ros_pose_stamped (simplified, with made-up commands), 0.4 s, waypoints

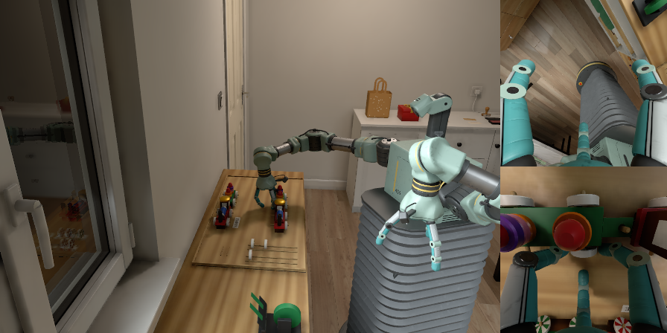R 471 -468 813, -13 5 -99, 74 67 -7, 48, tips 0 -33 147, 29 17 147, -27 15 146. L 364 398 1131, 0 0 -100, 85 -52 0, 142, tips 0 82 147, 71 -41 147, -71 -41 147. Base. Camera 965 1107 1697, -23 -89 -39, -97 25 0
right_pose: {position: {x: 0.4712, y: -0.4677, z: 0.8132}, orientation: {x: -0.405, y: -0.911, z: 0.005, w: 0.072}}
right_gripper: {position: 0.0482}
right_thumb: {thumb_x: 0.0000, thumb_y: -0.0326, thumb_z: 0.1468}
right_index: {index_x: 0.0286, index_y: 0.0166, index_z: 0.1473}
right_middle: {middle_x: -0.0267, middle_y: 0.0151, middle_z: 0.1464}
left_pose: {position: {x: 0.3639, y: 0.3982, z: 1.1313}, orientation: {x: 0.872, y: 0.489, z: -0.001, w: 0.001}}
left_gripper: {position: 0.1421}
left_thumb: {thumb_x: 0.0000, thumb_y: 0.0820, thumb_z: 0.1466}
left_index: {index_x: 0.0711, index_y: -0.0411, index_z: 0.1465}
left_middle: {middle_x: -0.0711, middle_y: -0.0410, middle_z: 0.1465}
base: {forward: 0.0000, left: 0.0000, turn_left: 0.000}

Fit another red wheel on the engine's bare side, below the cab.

right_pose: {position: {x: 0.4817, y: -0.4715, z: 0.8116}, orientation: {x: -0.401, y: -0.912, z: 0.010, w: 0.089}}
right_gripper: {position: 0.0489}
right_thumb: {thumb_x: 0.0000, thumb_y: -0.0304, thumb_z: 0.1469}
right_index: {index_x: 0.0267, index_y: 0.0159, index_z: 0.1466}
right_middle: {middle_x: -0.0261, middle_y: 0.0149, middle_z: 0.1463}
left_pose: {position: {x: 0.3638, y: 0.3987, z: 1.1311}, orientation: {x: 0.872, y: 0.489, z: -0.002, w: 0.001}}
base: {forward: 0.0004, left: 0.0001, turn_left: 0.000}
